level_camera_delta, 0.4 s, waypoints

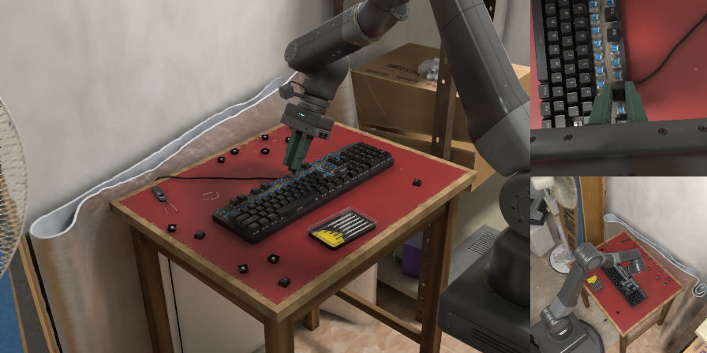R 29 656 1216, -37 87 -31, -66 -1 75, 16. Base. Camera 710, -2 49 87, 100 5 0

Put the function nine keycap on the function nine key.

R500508500500500500498 B500499500
